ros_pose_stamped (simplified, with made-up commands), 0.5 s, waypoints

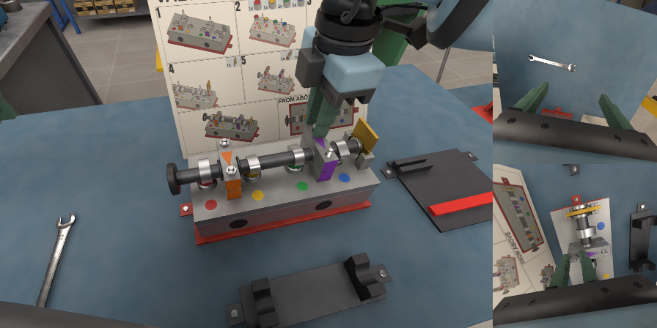R 503 -61 985, 0 0 -100, -93 -36 0, 21. L 362 336 1038, -1 1 -100, 94 35 -1, 96. Base. Head 8 51. Camera 212 10 1231, 62 8 -78, 13 -99 0
right_pose: {position: {x: 0.5033, y: -0.0606, z: 0.9854}, orientation: {x: -0.826, y: 0.564, z: 0.001, w: 0.002}}
right_gripper: {position: 0.0211}
left_pose: {position: {x: 0.3619, y: 0.3357, z: 1.0381}, orientation: {x: -0.571, y: -0.821, z: 0.000, w: 0.006}}
left_gripper: {position: 0.0955}
base: {forward: 0.0000, left: 0.0000, turn_left: 0.000}
head: {pan: 0.134, tilt: 0.893}

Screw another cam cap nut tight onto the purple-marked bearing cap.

right_pose: {position: {x: 0.5034, y: -0.0607, z: 0.9856}, orientation: {x: -1.000, y: -0.002, z: 0.000, w: 0.002}}
left_pose: {position: {x: 0.3619, y: 0.3354, z: 1.0368}, orientation: {x: -0.570, y: -0.821, z: 0.002, w: 0.005}}
base: {forward: -0.0004, left: 0.0001, turn_left: 0.000}
